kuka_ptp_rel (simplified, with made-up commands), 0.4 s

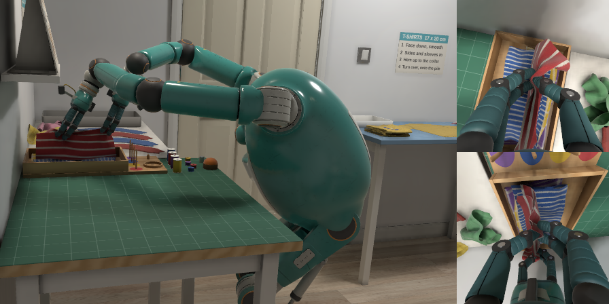R joints 137 48 -93 94 91 -64 -31, 599 8 119, 38 18 -91, -33 94 4, 0, tips 0 3 142, 12 15 145, -12 14 146. L joints 119 27 -64 54 -127 95 -13, 722 62 108, 44 28 -85, 49 -87 -3, 0, tips 0 8 146, 12 -4 148, -12 -5 147. Torso joints 350. Base. Camera 207 1540 412, 0 -98 -22, -100 -1 6

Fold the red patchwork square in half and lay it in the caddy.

R: PTP_REL {A1 -1.53, A2 -1.28, A3 0.30, A4 -0.71, A5 0.03, A6 1.05, A7 0.36}
L: PTP_REL {A1 -0.61, A2 -0.33, A3 -0.32, A4 -1.35, A5 0.59, A6 0.11, A7 -1.25}
